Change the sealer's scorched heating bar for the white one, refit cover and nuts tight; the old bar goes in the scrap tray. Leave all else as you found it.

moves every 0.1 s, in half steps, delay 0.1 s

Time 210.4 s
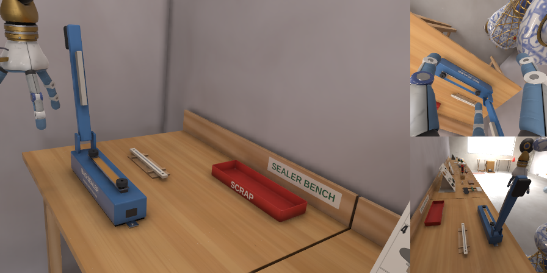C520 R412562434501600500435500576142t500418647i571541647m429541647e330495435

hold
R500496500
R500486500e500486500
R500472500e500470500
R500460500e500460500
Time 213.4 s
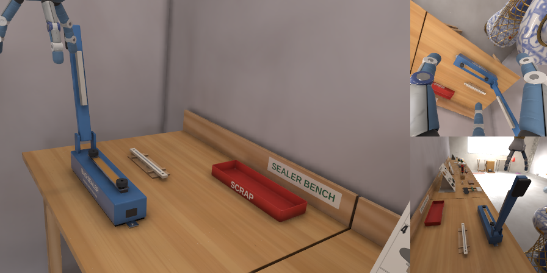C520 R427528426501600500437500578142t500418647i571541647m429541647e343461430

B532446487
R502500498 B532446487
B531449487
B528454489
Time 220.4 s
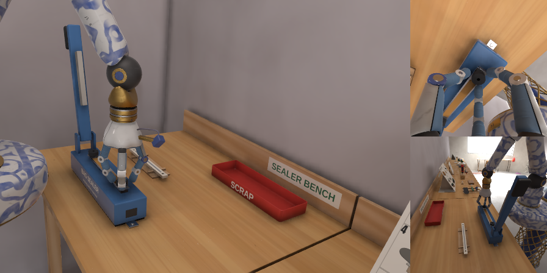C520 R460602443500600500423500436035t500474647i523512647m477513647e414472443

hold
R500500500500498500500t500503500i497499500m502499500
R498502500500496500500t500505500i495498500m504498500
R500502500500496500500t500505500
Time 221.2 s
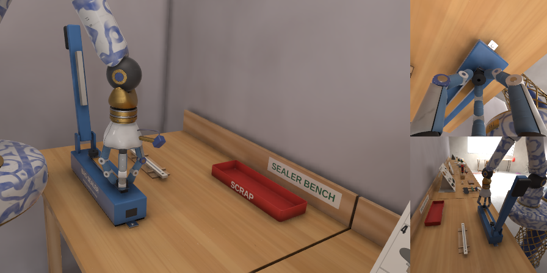C520 R460602443500600500425500433025t500480647i518510647m481511647e415472443

R500500500500412500500t500507497i492495496m509496496
R500500500500396500500t500512494i486491492m515493492
R500500500500392500500t500516492i481488489m520491489
R500500500502392502500e513496465
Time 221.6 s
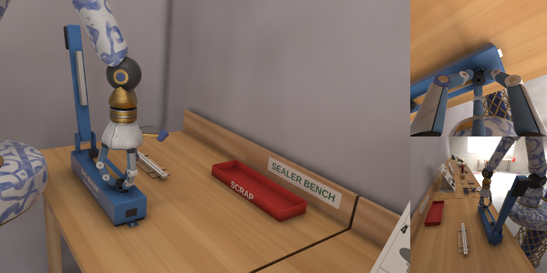C520 R460602443500600500463500407022t500481647i516510647m482509647e416471439

R500498498502392502500
R500498498502394500500
R500498500500394500500
R500498500500392500500
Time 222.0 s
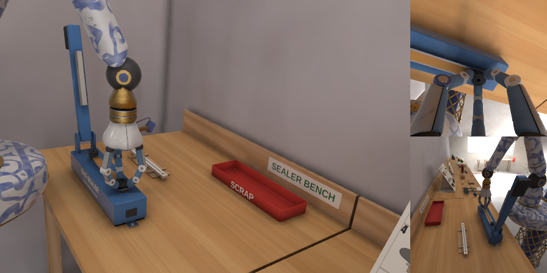C520 R460602443500600500551500414020t500482646i515510646m483508646e418471433

R500498500500392502500
R502498500502394502500
R502500500502392502500
R500498500502392500500i483488489m520493490
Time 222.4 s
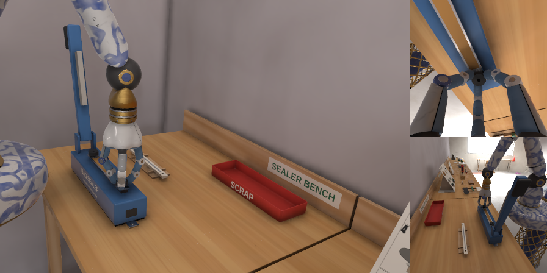C520 R460602443500600500598500478020t500482646i515510646m483508646e420471428

R500498500500394500500
R502500500500392500500
R502498500500392500500
R500498502502392500500
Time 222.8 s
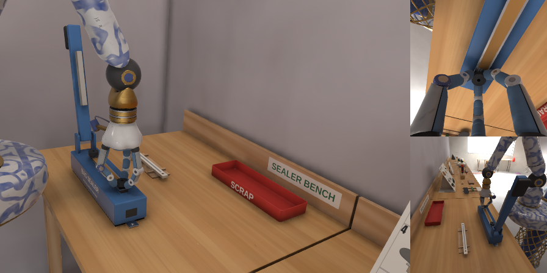C520 R460602443500600500583500556020t500482646i516509646m483509646e422471423

R500500502500394502500
R500498502500394500500e515504469
R500498502500392500500
R500500500502392500500m518493491
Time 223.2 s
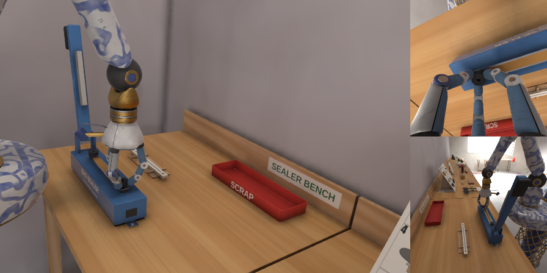C520 R460602443500600500517500599020t500482646i516509646m484509646e424471417

R500500502502392502500
R500498502500394500500
R500498502500394500500
R498500502500392500500
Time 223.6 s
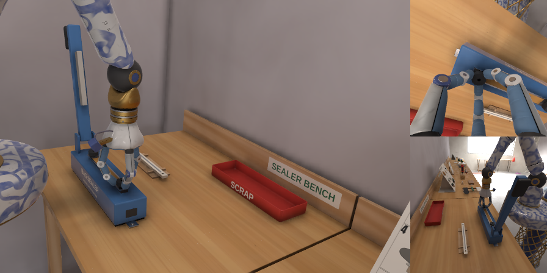C520 R460602443500600500440500580020t500482646i517509646m484509646e427473411

R500500500502392500500
R500500500502392500500
R500498500500400500500
R500500500500438500500
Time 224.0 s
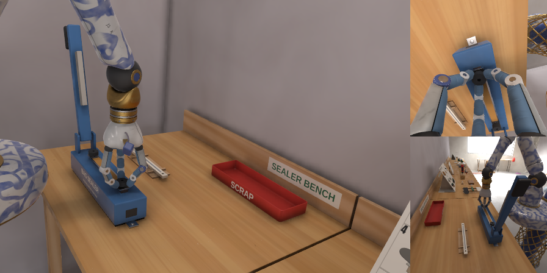C520 R460602443500600500401500511020t500482646i517509646m485509646e429475404

hold
R500498500500498500500
hold
Rt500511495i485492492m513494493
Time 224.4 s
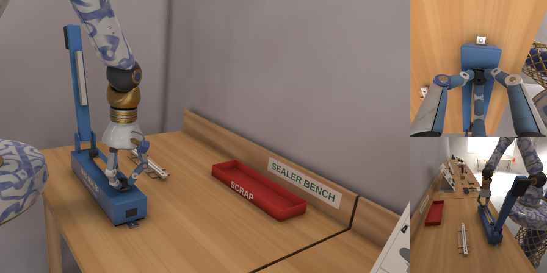C520 R460602443500600500401500483020t500482646i517509646m484510646e430476402

R500500500500502500500t500504499i495497498m505498498
R500500500500510500500t500499500i501500500m499500500
R500498500500548500500t500499500i501500500m499500500
R498498500500588500500t500498500i501501500m498500500
R498498500500606500500t500498500i501501500m498501500
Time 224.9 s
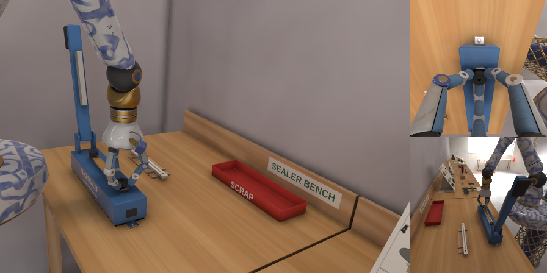C520 R460602443500600500400500499024t500480647i519509647m483511646e430476403

R500498500500608500500t500497500i502502500m497502500
R500500500500608500500t500497499i502502499
R500500500498608500500
R500500500498608500500t500499500i501501500m499500500
